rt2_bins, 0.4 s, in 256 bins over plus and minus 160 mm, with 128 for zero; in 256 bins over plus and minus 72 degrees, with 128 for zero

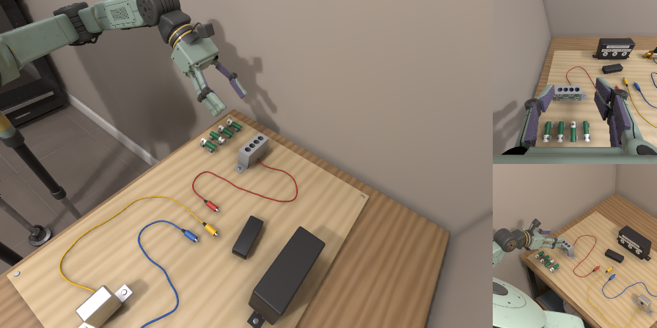R 758 8 161, 62 -56 -55, -67 -74 0, 70. Base. Camera 733 -494 530, 11 64 -76, 99 -6 9

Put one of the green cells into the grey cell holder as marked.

0 123 162 106 140 142 129 191 128 128 128
